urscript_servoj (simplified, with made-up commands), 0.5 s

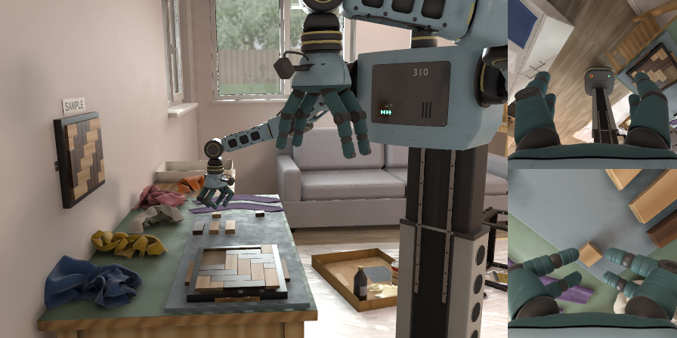R joints -43 54 40 66 70 -73 -51, 179 -691 44, 1 1 -100, 99 12 2, 29, tips 19 -23 109, 19 23 109, -19 22 109, -19 -22 109. L joints 104 20 -87 64 -82 102 -45, 560 108 396, 0 0 -100, 0 -100 0, 112, tips 19 66 131, 19 -66 131, -19 -66 131, -19 66 131. Torso joints 817. Camera 1074 537 491, -65 -74 -20, -75 66 -2
right: servoj([-0.7453, 0.9471, 0.7064, 1.1606, 1.2206, -1.2690, -0.8983])
right: rq_move(188)
right: set_thumb([0.019, -0.023, 0.109])
right: set_index([0.019, 0.023, 0.109])
right: set_middle([-0.019, 0.022, 0.109])
right: set_ring([-0.019, -0.022, 0.109])
left: servoj([1.8072, 0.3406, -1.5209, 1.1087, -1.4252, 1.7839, -0.7805])
left: rq_move(0)
left: set_thumb([0.019, 0.066, 0.131])
left: set_index([0.019, -0.066, 0.131])
left: set_middle([-0.019, -0.066, 0.131])
left: set_ring([-0.019, 0.066, 0.131])
set_torso([0.817])

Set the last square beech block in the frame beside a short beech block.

right: servoj([-0.7228, 0.9540, 0.6890, 1.1166, 1.2152, -1.2559, -0.9096])
